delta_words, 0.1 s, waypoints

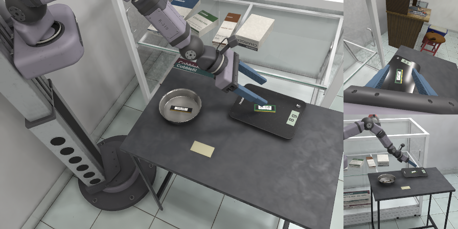R 199 681 564, 77 63 -14, -18 0 -98, 79. Camera 787, -10 80 59, 99 13 0

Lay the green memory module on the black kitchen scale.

R left 4 up 8 away 1 tipaway 0
